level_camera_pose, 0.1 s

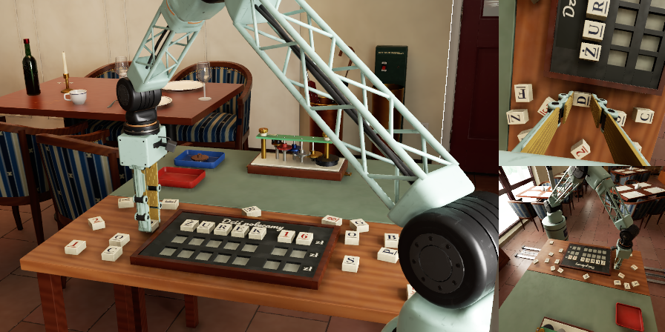R -279 659 1489, 0 100 0, -27 0 -96, 43. Base. Camera 690, -1 33 94, 100 2 0
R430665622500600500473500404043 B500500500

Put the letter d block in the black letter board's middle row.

R430663623500600500473500404034
